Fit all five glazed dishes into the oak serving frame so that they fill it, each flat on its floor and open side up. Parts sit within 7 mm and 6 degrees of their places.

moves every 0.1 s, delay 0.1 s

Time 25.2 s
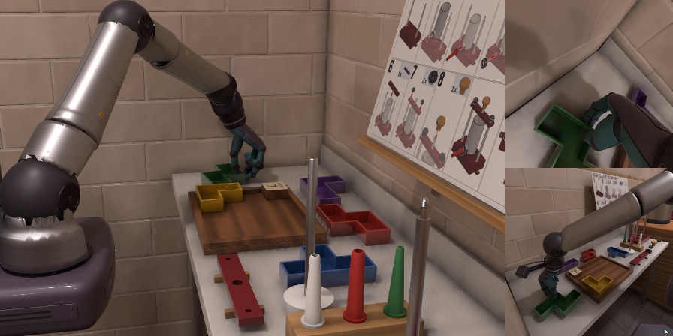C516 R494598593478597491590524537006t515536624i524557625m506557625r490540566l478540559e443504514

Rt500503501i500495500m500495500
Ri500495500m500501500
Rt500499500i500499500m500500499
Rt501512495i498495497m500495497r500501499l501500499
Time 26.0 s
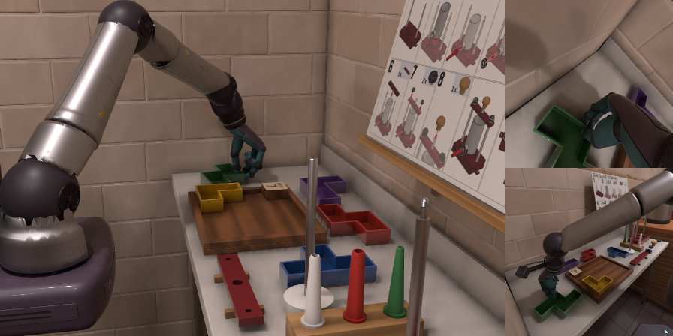C516 R494599593478597491590524537000t515539623i523553625m506553624r491540563l479540557e443504514

Rl500500498
Rr500500497l500500498
Rr500500497l500501498
hold
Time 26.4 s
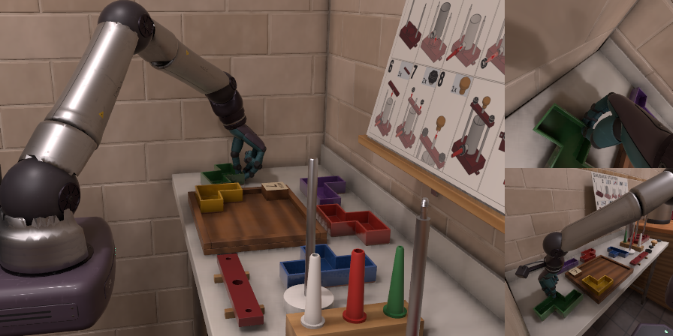C516 R494599593478597491590524537000t515539623i522553625m507553624r491540559l479540554e443504514

Ri498486494r499501498l500501498
Rr499497503
hold
hold
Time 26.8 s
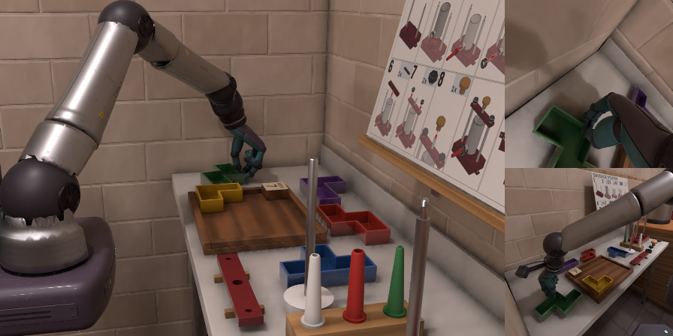C516 R494599593478597491590524537000t515539623i525552625m507553624r490538560l478541553e443504514

Ri495486493r501498503
Rr501498503
Rr501498503
hold
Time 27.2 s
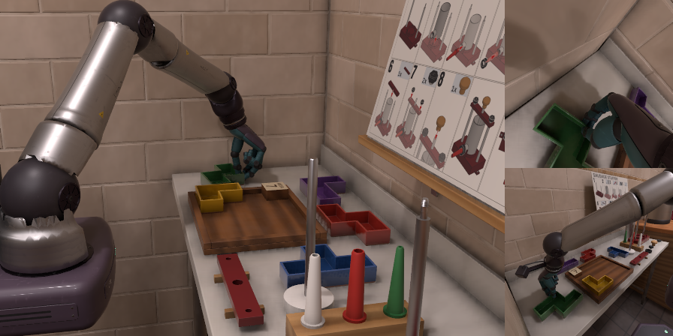C516 R494599593478597491590524537000t515539623i521553625m507553624r491535564l479541552e443504514

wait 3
R499495498
R499490498
R499483499
R500478499
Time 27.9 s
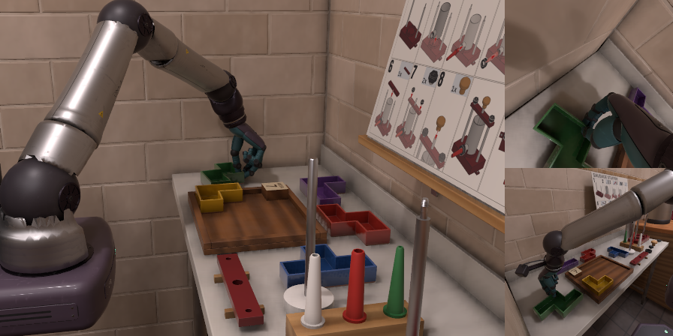C516 R494596593478597491590524537000t515539624i521553625m507553624r491534564l479541552e443503513

R500475499
R500476499
R499481499
R499486499
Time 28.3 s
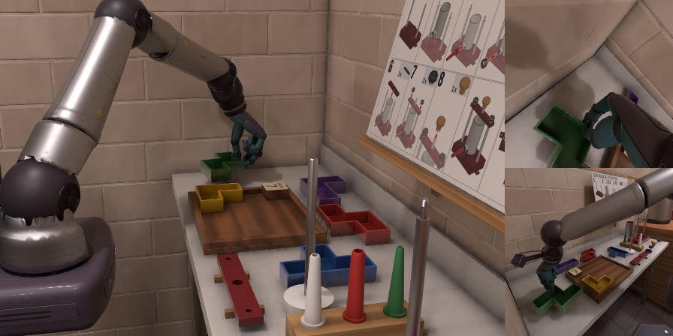C516 R494589593478597491590524537000t515539623i521553625m507553624r491534564l479541552e443501511

hold
hold
hold
hold
R500492496
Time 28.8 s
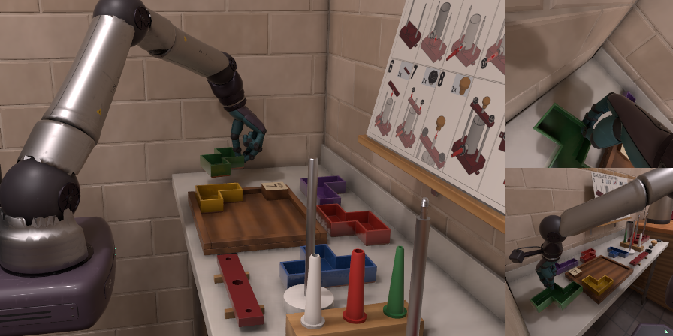C516 R494587593478597491590524537000t515539623i521553625m507553624r491534564l479541552e442500510

R500486492500501501500
R501481479500502501500
R502480464500503501500
R504484444500503500500
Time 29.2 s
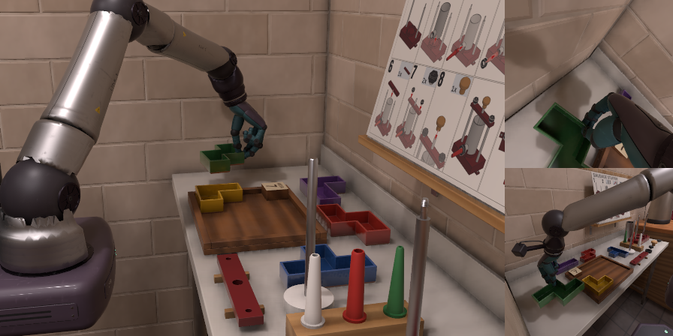C516 R495582587477597492590524535000t515539624i521553625m507553624r491534564l479541552e441496506

R506489429500504500500
R506495420500504500500
R506499417500504501500
R506503416500504501500
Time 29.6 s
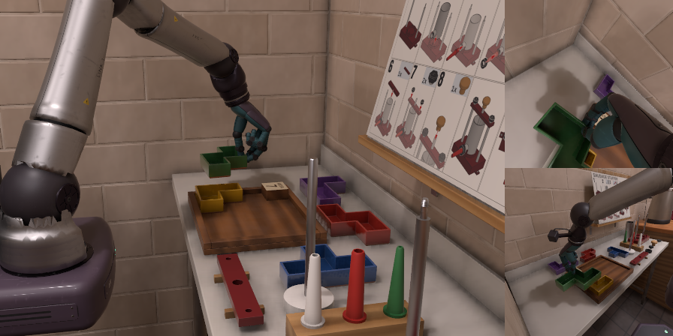C516 R497580562477597493592524531000t515539624i521553625m507553624r491534564l479541552e437485489

R506505417500505501500
R506507421500505501500
R505509430500504500500
R503509449
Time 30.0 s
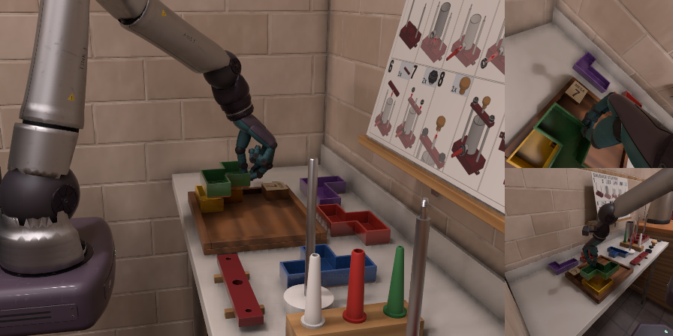C516 R500583535476597495594524526000t515539624i521553625m507553624r491534564l479541552e434479474

R501508470
R500504487
R500502494500501501500
hold
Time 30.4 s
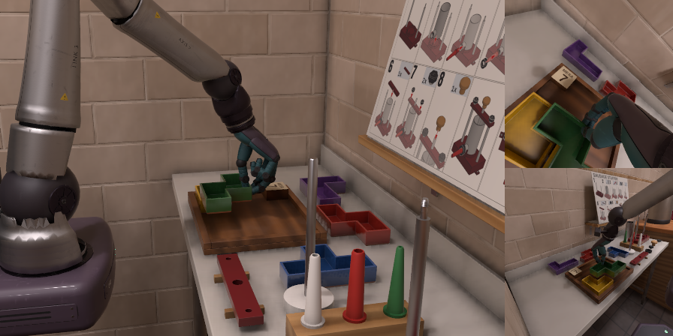C516 R500585527476597495594524525000t515539624i521553625m507553624r491534564l479541552e433478471

hold
hold
hold
R500500500500499500500
R500502500500499499500
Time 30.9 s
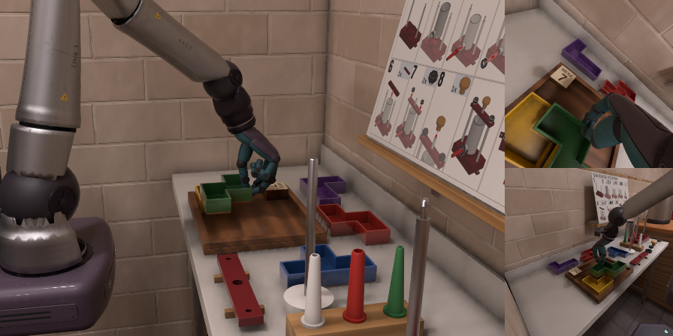C516 R500585527476597495594524525000t515539624i521553625m507553624r491534564l479541552e433478471

R500504500
R499505499
R499506498
R500506498
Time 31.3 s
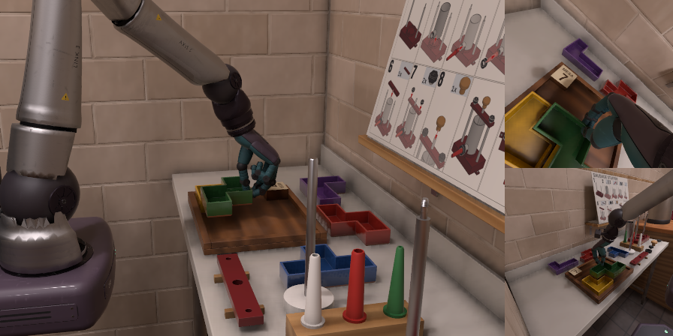C516 R500587527477597495594523525000t515539624i521553625m507553624r491534564l479541552e433478472

R500506499
R500506499
R499506499
R499506499
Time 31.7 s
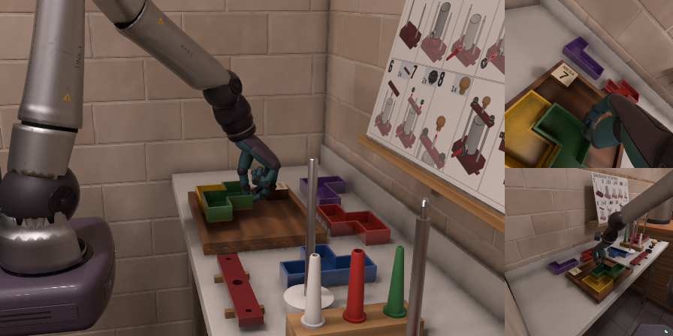C516 R501590527477597495594523525000t515539624i521553625m507553624r491534564l479541552e435479474

R499506499
R499506499
R499506499
R499505499
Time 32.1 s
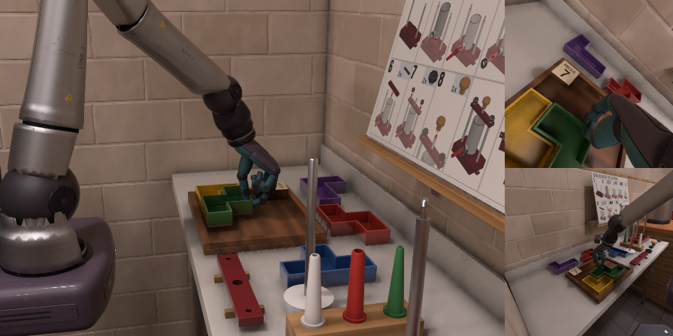C516 R501593527477597495594524525000t515539624i521553625m507553624r491534564l479541552e435479475

R499505499
R499505499
hold
hold
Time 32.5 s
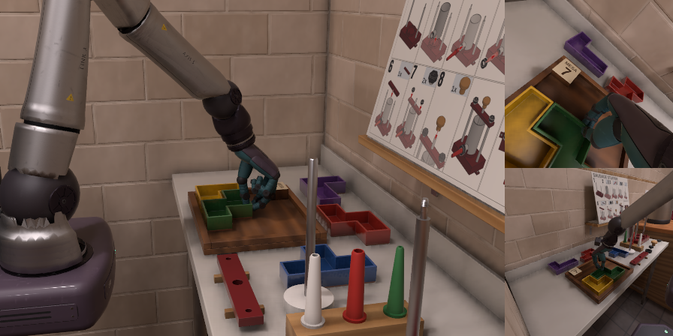C516 R500595528477597495594523525000t515539624i521553625m507553624r491534564l479541552e436480477

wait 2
Rt502516494i499493497m499493497
Rt500501500i500499500m500499500
R500498499t500498500i500502500m500502500
Rt500496500i500504500m500504500
R499497499t500494500i500507500m500508500r500502501l500500502
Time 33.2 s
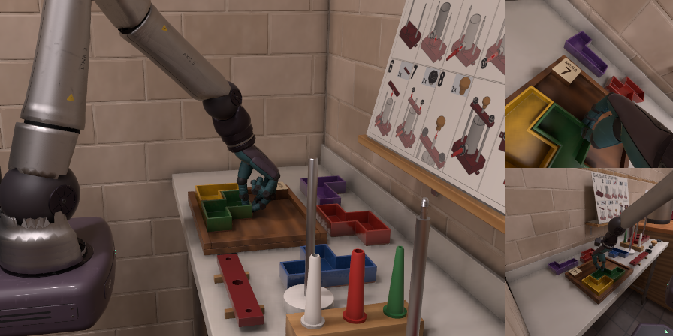C516 R501595528477597495594524525004t515536624i521555625m507555624r491534564l479541552e436480477

R499497499t500494500i501507501m500508501
R499496499t500497501i502505501l500498505
R499494499t500499500i502502500r499502500
R499490499r499504501l500499504
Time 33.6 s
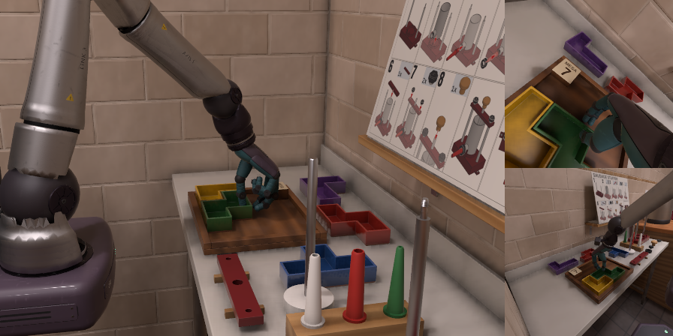C516 R500593528477597495594524525016t515531624i523562625m507562625r491537565l479539557e436480476

R499486499i501501500m499500500l500500503
R500486499r500502500
R500488498r500501500
R500492499
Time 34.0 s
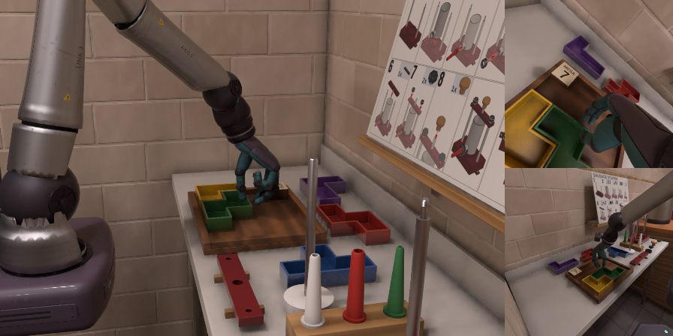C516 R501589527477597495594524525016t515531624i523562626m506562625r490540566l478539559e434479474

hold
R499498499
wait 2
R500497497500498500500
R502494494500494500500
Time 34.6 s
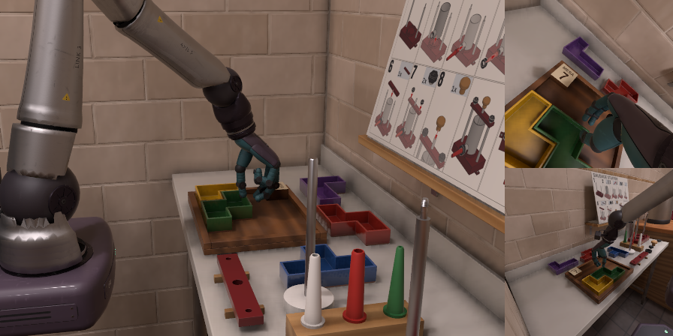C516 R501588527477597495594524526016t515531624i523562626m506562625r490540566l478539560e434479473

R507492485500485500500
R513492476500476500500
R519495467499469501500
R522496462499464501500
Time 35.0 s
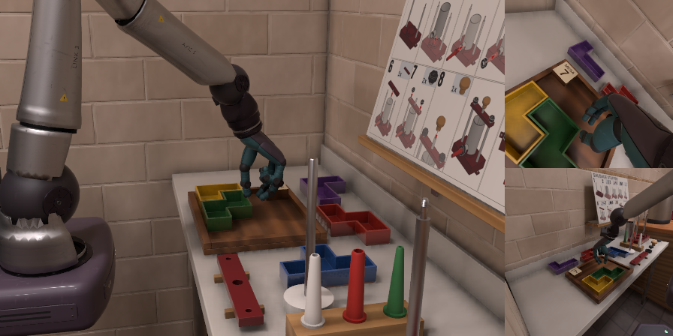C516 R504586520478597489585525547016t515531624i523562626m506562625r490540566l478539560e436478468

R524498459499461501500
R524499456499458501500
R525501455499457501500
R525502455498456500500
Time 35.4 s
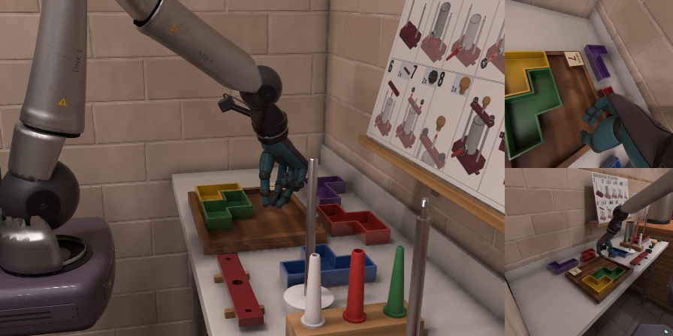C516 R513586506484596478554527580016t515531624i523562626m506562625r490540566l478539560e444479461

R525502455498456500500
R524503454498457500500
R523505456498459500500
R521507459498462500500e529513490
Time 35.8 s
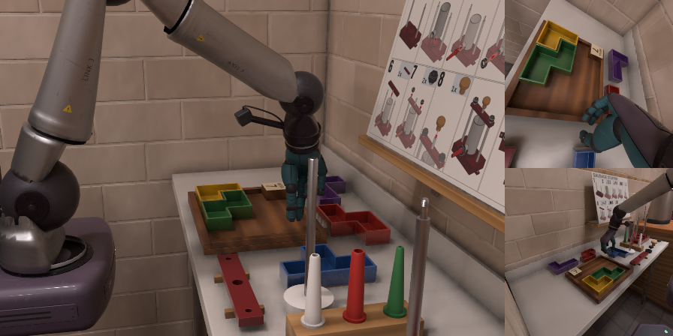C516 R523587490498596471508529595016t515531624i523562626m506562625r490540566l478539560e454482456

R515508469499470500500
R509507480499480500500
R504505490500489500500
R501502496
